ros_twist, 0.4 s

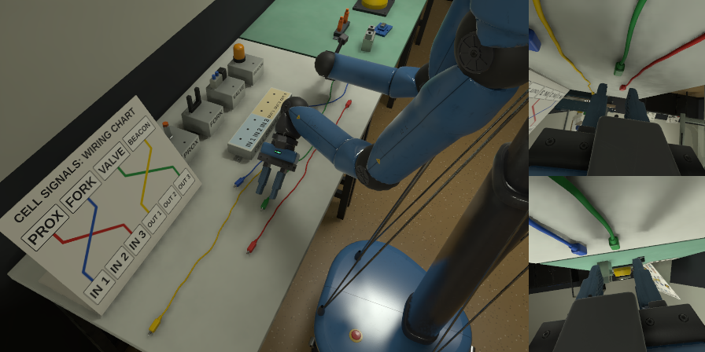R 407 -487 50, 1 -82 -57, 100 1 0, 43. L 430 121 50, 5 76 -64, -100 6 0, 28. Base. Camera 182 736 886, 25 -60 -76, -93 -37 -1

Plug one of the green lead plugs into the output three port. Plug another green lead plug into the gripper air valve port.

right_twist: {linear: {x: 0.002, y: -0.004, z: -0.057}, angular: {x: 0.00, y: -0.01, z: -0.01}}
right_gripper: {position: 0.026}
left_twist: {linear: {x: 0.002, y: 0.001, z: -0.056}, angular: {x: 0.00, y: 0.00, z: 0.02}}
left_gripper: {position: 0.028}
cmd_vel: {linear: {x: 0.000, y: 0.000}, angular: {z: 0.000}}
